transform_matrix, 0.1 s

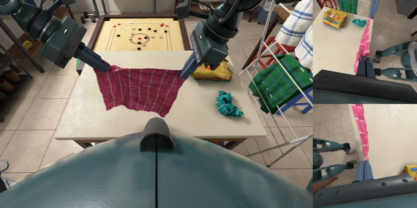R 403 -80 1071, 0 38 -93, 100 2 1, 2. L 403 141 1096, -1 -67 -74, -100 1 0, 2. Base. Head 0 55. Camera 101 0 1353, 57 0 -82, 0 -100 0
right matrix: -0.019 1.000 -0.002 0.403 0.926 0.018 0.376 -0.080 0.376 0.005 -0.926 1.071; gripper: 0.002
left matrix: -0.010 -1.000 -0.009 0.403 -0.743 0.013 -0.669 0.141 0.669 0.000 -0.743 1.096; gripper: 0.002
base: 0.000 0.000 0.000
head: 0.001 0.961

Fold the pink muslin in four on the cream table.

right matrix: -0.019 1.000 -0.002 0.400 0.958 0.018 0.286 -0.080 0.286 0.003 -0.958 1.077; gripper: 0.000
left matrix: 0.009 -1.000 -0.003 0.398 -0.719 -0.004 -0.695 0.144 0.695 0.009 -0.719 1.088; gripper: 0.000
